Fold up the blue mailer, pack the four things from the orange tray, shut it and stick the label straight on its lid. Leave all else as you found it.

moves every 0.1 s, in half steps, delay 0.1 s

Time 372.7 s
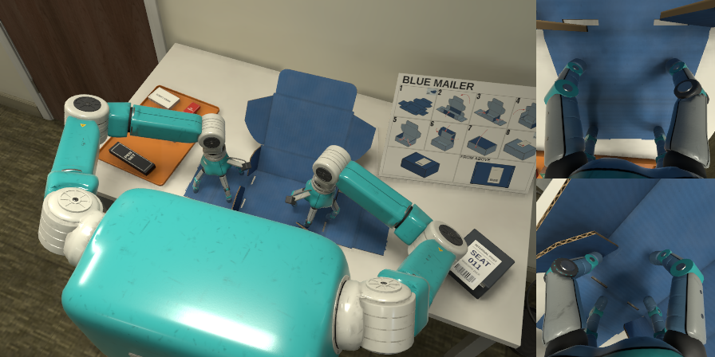C555 R530765409487599504531500595080t500453623i547500623m500547623r453500623e593724360 L467775439501600500544500410126t500569623i569500624m500430623r429500622e400699427

R502494504t500499501 Lt500497501i502500499
R514472516 Lr511500503
R527446525 Lm500507503r511500504
R522430521
R514420511e513456519 Lr512500504
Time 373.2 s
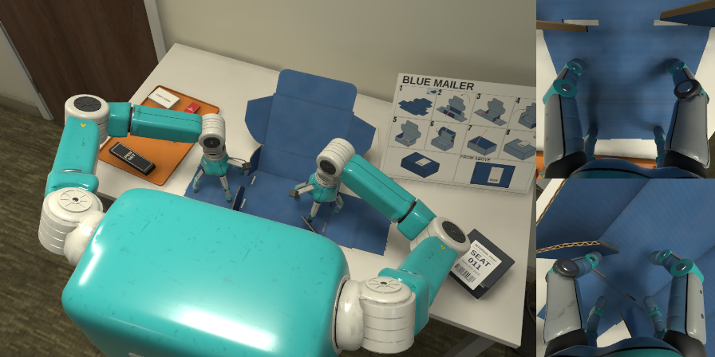C555 R534756412487599505531500595081t500452624i547500623m500547623r453500623e594719363 L467775439500600500544500410126t500569623i570500623m500430623r429500623e400699427

R507418506t500501499e518440521 Lm500508503
R507424506e519438518
R504452505 Lr513500503
hold
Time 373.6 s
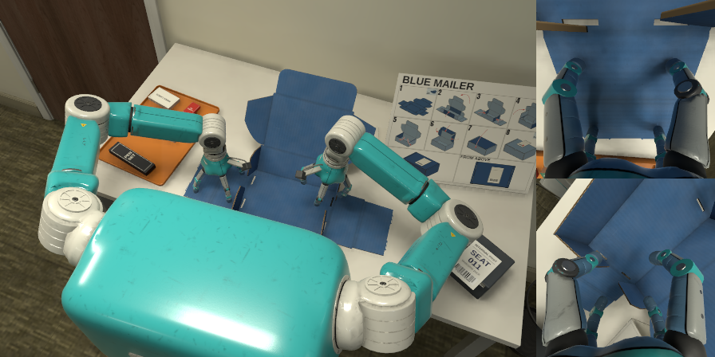C555 R536741413487599505531500595080t500453623i547500623m500547623r453500623e597708366 L467775439500600500544500410126t500570623i570500623m500430623r429500623e400699427

R499498503
Lm500509502
Li501500500
Li500500501
